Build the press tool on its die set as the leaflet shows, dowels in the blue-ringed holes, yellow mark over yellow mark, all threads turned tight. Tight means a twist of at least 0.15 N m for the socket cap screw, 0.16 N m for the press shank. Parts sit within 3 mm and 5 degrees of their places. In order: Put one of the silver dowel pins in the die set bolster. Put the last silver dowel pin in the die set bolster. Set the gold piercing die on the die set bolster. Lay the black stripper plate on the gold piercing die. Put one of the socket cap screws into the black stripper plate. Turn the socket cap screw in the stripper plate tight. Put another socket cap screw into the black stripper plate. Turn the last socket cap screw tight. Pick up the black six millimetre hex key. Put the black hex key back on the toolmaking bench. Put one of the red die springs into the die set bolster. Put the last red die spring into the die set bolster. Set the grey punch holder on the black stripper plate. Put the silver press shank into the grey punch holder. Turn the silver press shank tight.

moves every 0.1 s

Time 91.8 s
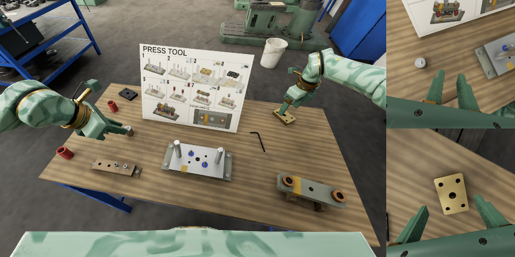C554 R607626366500600500588500547080e610550296 L448603324535587535571500430023e373550259 E500554

R501518502
R501522502
R501520501
R501514500
R501507499
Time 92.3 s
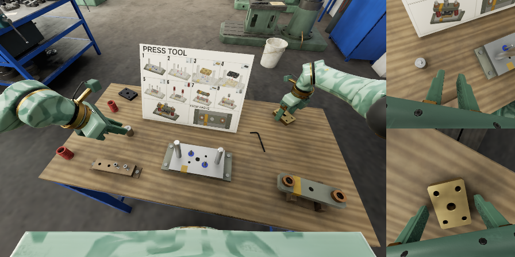C554 R607635367500600500588500547080e604557298 L448603324535587535571500430023e373550259 E500554

R500502499
hold
hold
R500499500500500500460
R500499500500500500460
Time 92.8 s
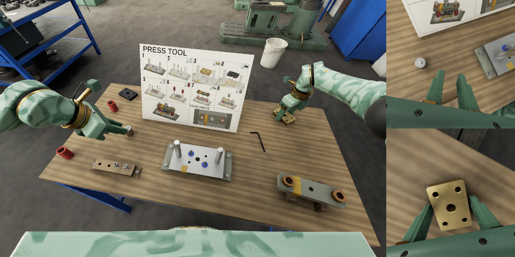C554 R608636367500600500588500547056e604557298 L448603324535587535571500430023e373550259 E500554

R500500500500500500460
R500500500500500500490
R500500500500500500490
R500500499500500500490
hold
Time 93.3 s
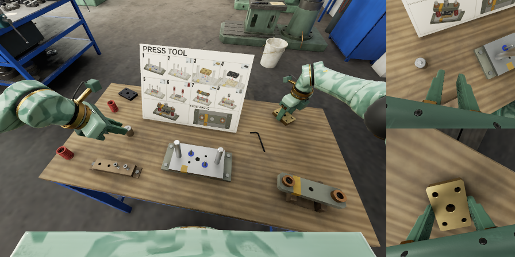C554 R608636367500600500588500547056e604557298 L448603324535587535571500430023e373550259 E500554

hold
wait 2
R499494500
R497487498500499500500
R491476493500498500500
R483468486500497500500
